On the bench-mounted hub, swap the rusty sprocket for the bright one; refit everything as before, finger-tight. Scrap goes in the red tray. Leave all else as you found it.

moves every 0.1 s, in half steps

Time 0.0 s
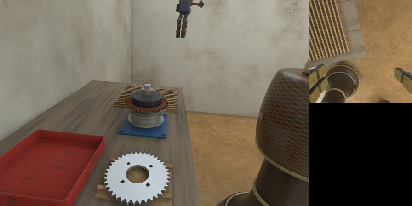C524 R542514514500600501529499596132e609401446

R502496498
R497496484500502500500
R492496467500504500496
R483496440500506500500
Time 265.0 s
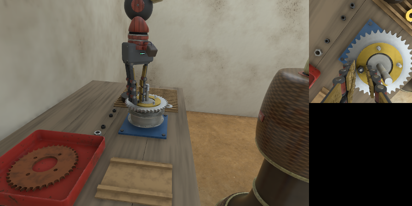C524 R489559393500600500575500566022e571423395

R502496502500380502500
R504496501500380502500
R504496501500380500500
R502496502500380500500
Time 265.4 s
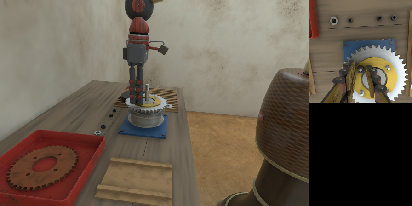C524 R490560393500600500501500600022e571423395

R500496502498380500500
R502496502498380500500
R504496501500380500500
R504496501500380502500
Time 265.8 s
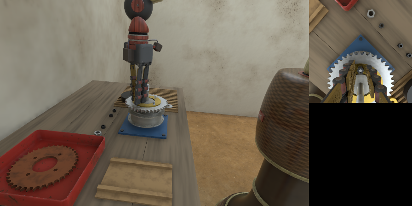C524 R489560393500600500426500568022e571423395

R504496501498388502478
R503496504498426500500
hold
hold
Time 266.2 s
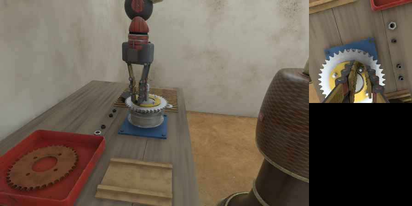C524 R489560393500600500405500531014e571423395

hold
hold
hold
hold
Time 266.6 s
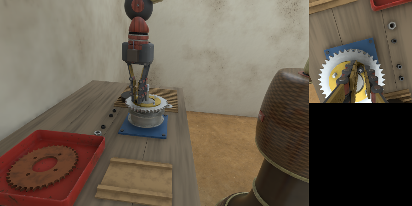C524 R489560393500600500405500531013e571423395

hold
hold
R504496501500548500500
R504496501500596500500
R504496499502622500500
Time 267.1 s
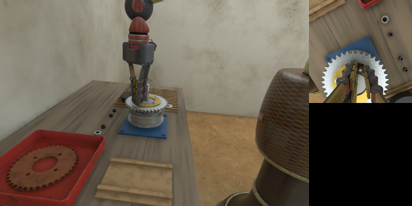C524 R489560393500600500419500559013e571423395

R504496499502624500500
R504496499500626500500
R504496499500626500500
R504496499500626500500
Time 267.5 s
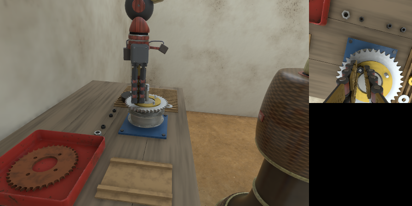C524 R490560393500600500493500600013e571423395

R504496499500624500500
R504496499500624500500
R504496499500626500500
R502496500500626500500
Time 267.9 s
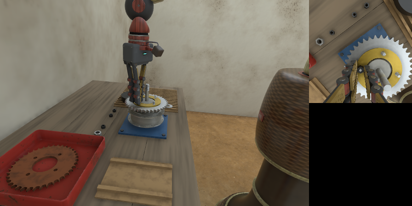C524 R490560393500600500571500570013e571423395

R502496500500626500500
R502496500500624500500
R502496500500620500500
R502496500500592500500
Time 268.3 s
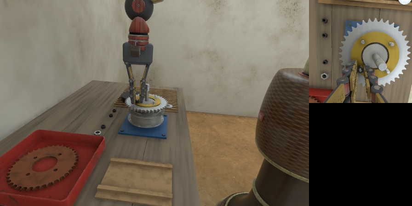C524 R489560393500600500600500491013e571423395

R502496500500562500500
R502496500500544500500
R502496500500542500500
R502496500500540500500
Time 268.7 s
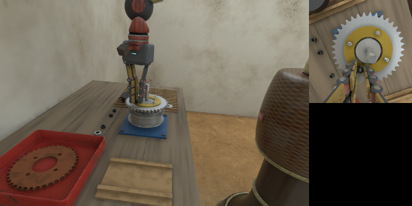C524 R489560393500600500589500455013e571423394

R502496500500540500500
R502496500500540500500
R502496500500540500500
R502496500500540500500
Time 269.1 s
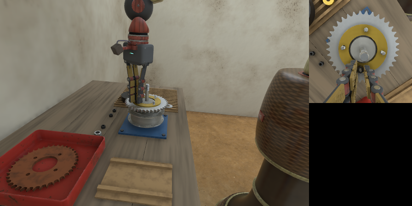C524 R489560393500600500573500432013e571423394

R502496500500538500500
R502496500500530500500
R502496502500486500500
hold
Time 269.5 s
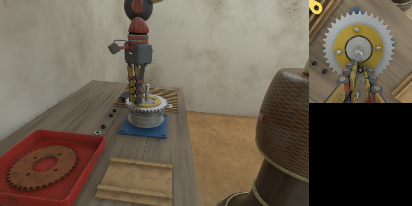C524 R489560393500600501563501422013e571423394

hold
R502496502
hold
R502496502500500500510
R502496502500500500509
hold
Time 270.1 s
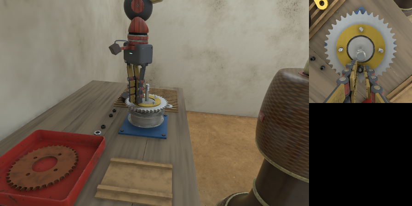C524 R489560393500600501568500426013e571424394

hold
hold
hold
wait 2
R504476501
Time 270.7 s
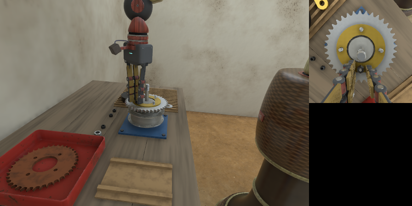C524 R489560393500600501568500426022e571424394

R504454501
R502420502
R500408502498494500500
R488418510498466500500
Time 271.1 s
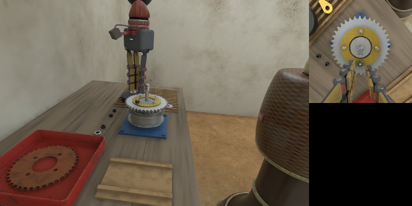C524 R489547393499600500569501427022e576416395

R475452521498434500500
R455504534500412500500
R439542545500404500500
R432564553500402500500
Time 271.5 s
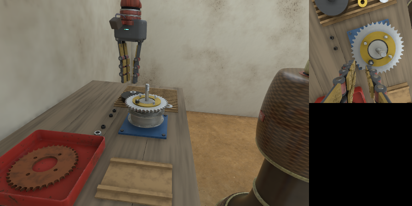C524 R481545399500600500596500473022e571421398

R430564553498402500503
R436562550498402502500
R443566545501402504500
R454574537501402504500
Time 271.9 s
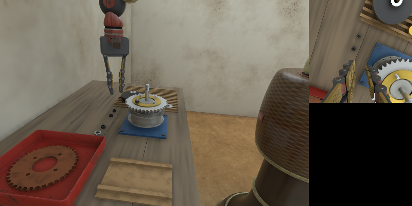C524 R467559408501600499592499540024e559439403

R464580529501404504500
R479578518499414504500
R492570510499428504500
R499554504501456504500
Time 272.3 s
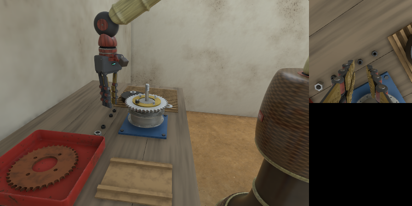C524 R461575412501600499553500585025e553454405

R502538502500482502500
R502518500
hold
R502496502
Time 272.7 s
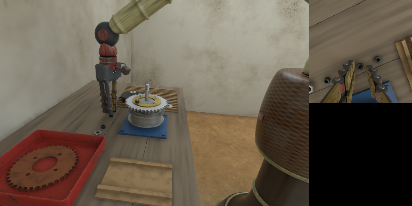C524 R461581412500600499546501589025e552458405

hold
hold
R504504501
R504512499502498500500
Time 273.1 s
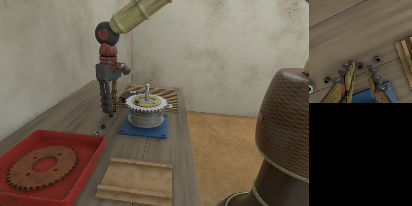C524 R461581413500600499546501589025e552458405

R504518499
R502514500
R504510501
R504504501
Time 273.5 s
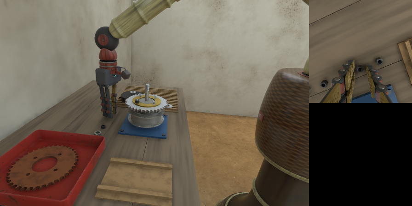C524 R461585412500600500545500589025e551460405

hold
hold
R502496502500500502484
hold
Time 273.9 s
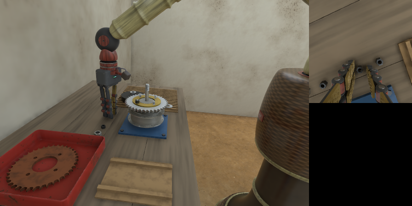C524 R461585413500600500545500589025e551461405

hold
hold
hold
hold
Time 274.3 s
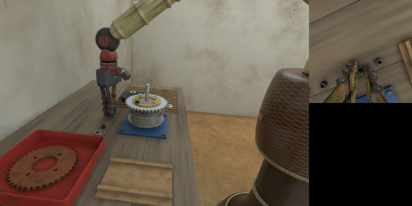C524 R461585413500600501545500589013e552460405

hold
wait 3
R504480499
R504462499500498500500
R502436502500480500500
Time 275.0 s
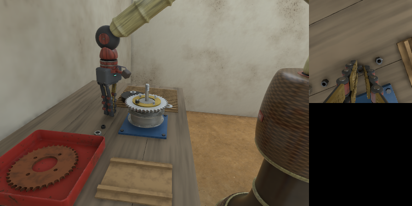C524 R461582412499600501545500589013e552458405

R506422501500458500500
R512414500498432500500
R520414498500416498500
R530420497500406498500
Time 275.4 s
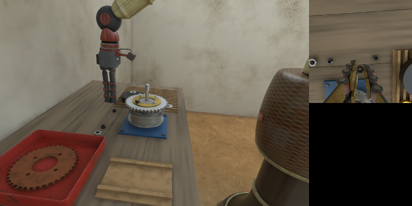C524 R463567412499600500505500600013e556446405

R540424495500404500500
R552430493500404500500
R560434494500404498500
R570442492500404498500
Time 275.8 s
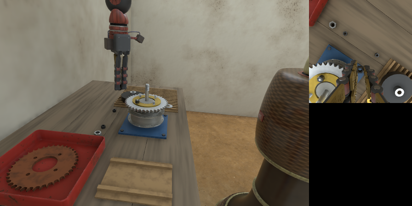C524 R472553411499600500441499581013e565431404

R578448490500404498500
R581452490500404498500
R583452489500404498500
R583452489500404498500
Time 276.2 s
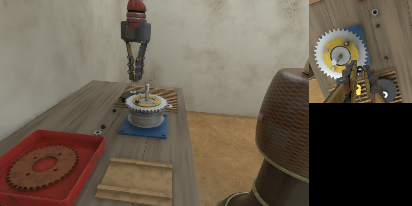C524 R488543408499600500404499527013e576416402

R583454489500404498500
R576466491500404500500
R566488492500406498500
R546524496500410498500
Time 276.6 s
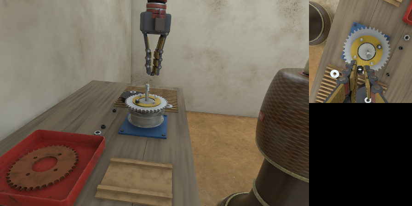C524 R503537406499600500408499462013e588406401

R524552498500422498500
R510572500500452500500
R504570501
R504554501
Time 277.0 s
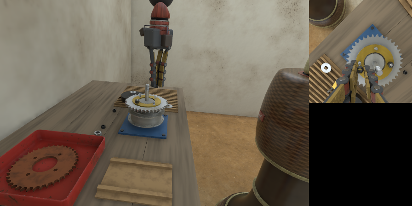C524 R505550406500600500428500431013e584411401

R504532501500500502500
R504512501
hold
hold
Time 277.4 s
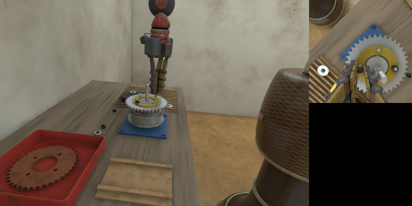C524 R506555406499600500428500431013e582413401

hold
R502498502
R502502502
R502506502
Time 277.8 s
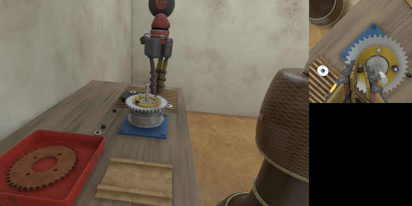C524 R506556406500600500428500431013e582413401

R502506502
R502506502
R504506501
R504508501
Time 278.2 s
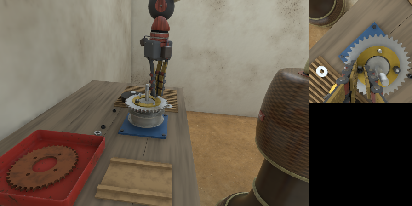C524 R506558406499600500428500431013e581414401

R502506502
R504504499
hold
hold
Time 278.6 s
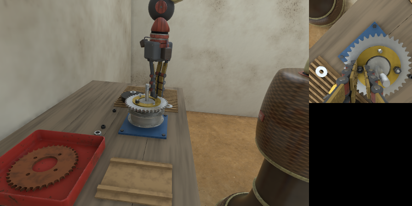C524 R506558406499600500428500431013e580415401

R502502500500542498500
R502502502500584498500
R502502502500606500500
R502502502500608500500
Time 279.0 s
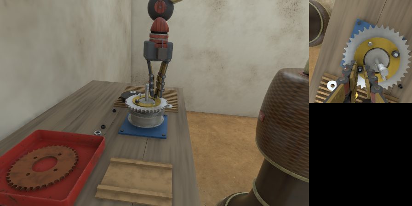C524 R505559406500600500402500478013e580415401

R502502502500610500500
R502502502500610500500
R502502502500610500500
R502502502500610500500
